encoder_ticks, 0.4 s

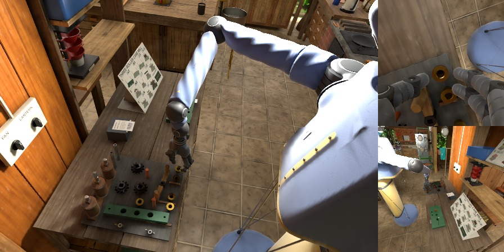R joints 88 32 -119 115 -63 -13 5, 593 -125 74, -2 1 -100, -97 25 2, 40, tips 0 -32 177, 15 30 178, -15 31 178. Torso joints 908. Base. Camera 396 561 1116, 16 -67 -73, -95 -31 7
3049,2412,694,3361,1332,1901,2102,40,0,-32,177,15,30,178,-15,31,178,908,0,0,2048

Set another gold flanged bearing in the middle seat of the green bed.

3042,2411,690,3356,1341,1895,2097,40,0,-32,176,15,29,178,-15,31,178,911,0,0,2048
